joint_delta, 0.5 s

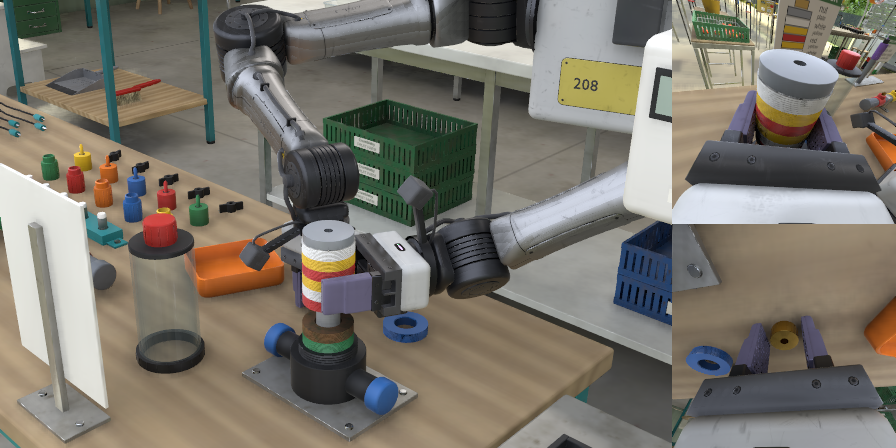R joints 80 52 -99 106 80 -76 -112, 493 -272 15, 0 0 -100, -22 -98 0, 40. L joints 89 -2 -123 76 -30 -45 -42, 642 -183 135, 75 -66 1, -66 -75 0, 56. Torso joints 283. Base. Camera 1366 242 582, -79 -45 -41, -49 87 0

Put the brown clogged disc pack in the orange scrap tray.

R553496510555441487553532 L592520512561583515473496 T501 B500500500
